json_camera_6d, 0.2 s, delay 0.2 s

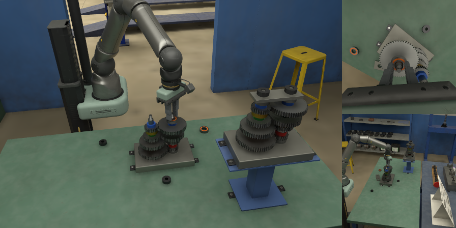R 4 4 1077, 2 83 55, -64 43 -63, 25. Base. Camera 797, -2 -84 -55
{"arm": {"position": [0.004, 0.004, 1.077], "rotation": [0.766, 0.340, -0.546, -0.642, 0.433, -0.632], "gripper": 0.025}, "base": [0.000, 0.000, 0.000]}

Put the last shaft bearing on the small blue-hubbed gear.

{"arm": {"position": [-0.002, -0.007, 1.082], "rotation": [0.766, 0.339, -0.546, -0.642, 0.433, -0.632], "gripper": 0.064}, "base": [0.000, 0.000, 0.000]}
